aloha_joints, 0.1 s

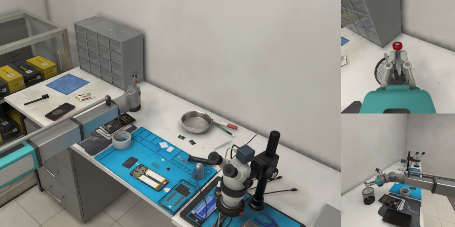R joints -43 172 172 73 -42 105, 671 758 136, 11 97 -20, 99 -11 -3, 6. Torso joints 428. Camera 683 -737 1016, 9 81 -58, 100 -9 3
[-0.757, 0.172, 0.172, 1.266, -0.730, 1.829, 0.08, 0.428]

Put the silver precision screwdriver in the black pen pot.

[-0.756, 0.172, 0.172, 1.281, -0.728, 1.817, 0.00, 0.400]
